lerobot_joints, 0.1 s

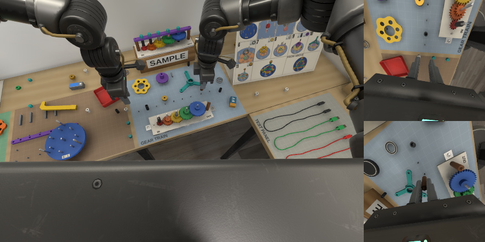R joints 94 8 -117 87 -64 5 -104, 539 -92 72, 1 0 -100, -100 -4 -1, 12. L joints 100 28 -115 119 -68 -1 98, 445 200 117, 0 0 -100, -99 -15 0, 24. Torso joints 776. Base. Camera 111 0 630, 42 0 -91, -1 -100 0
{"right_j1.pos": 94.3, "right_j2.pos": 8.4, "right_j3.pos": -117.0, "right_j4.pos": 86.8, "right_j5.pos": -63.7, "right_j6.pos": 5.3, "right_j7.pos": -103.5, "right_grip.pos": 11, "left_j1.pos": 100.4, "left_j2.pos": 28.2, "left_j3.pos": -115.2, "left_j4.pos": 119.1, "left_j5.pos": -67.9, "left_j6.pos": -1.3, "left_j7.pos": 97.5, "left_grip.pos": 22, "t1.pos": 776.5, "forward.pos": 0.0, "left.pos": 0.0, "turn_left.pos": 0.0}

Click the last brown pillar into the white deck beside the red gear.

{"right_j1.pos": 98.8, "right_j2.pos": 9.3, "right_j3.pos": -114.8, "right_j4.pos": 89.7, "right_j5.pos": -66.6, "right_j6.pos": 8.6, "right_j7.pos": -101.9, "right_grip.pos": 0, "left_j1.pos": 101.8, "left_j2.pos": 36.3, "left_j3.pos": -117.9, "left_j4.pos": 116.7, "left_j5.pos": -67.3, "left_j6.pos": -0.3, "left_j7.pos": 85.8, "left_grip.pos": 22, "t1.pos": 775.6, "forward.pos": 0.0, "left.pos": 0.0, "turn_left.pos": 0.0}
